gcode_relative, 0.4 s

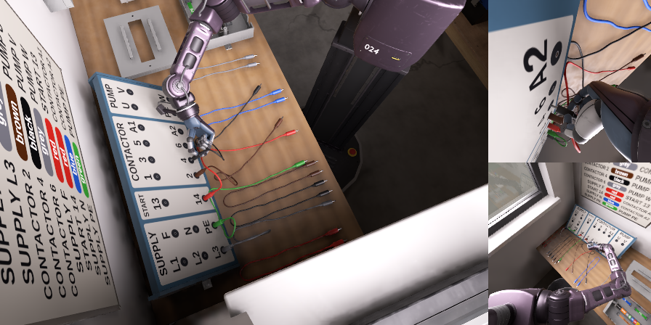R 501 -335 82, 89 41 -21, -43 58 -69, 1, tips 14 30 91, 15 49 93, 5 38 52, -9 37 46, -19 36 43. Base. Camera 760 -109 958, -32 -11 -94, -43 90 4

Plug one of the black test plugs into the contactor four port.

G91 G1 X1.8 Y-2.1 Z-2.6 A0.0 B0.0 C0.0 S0.0
M100 (thumb) 0.4 1.5 -1.0
M100 (index) 0.2 -1.5 -1.0
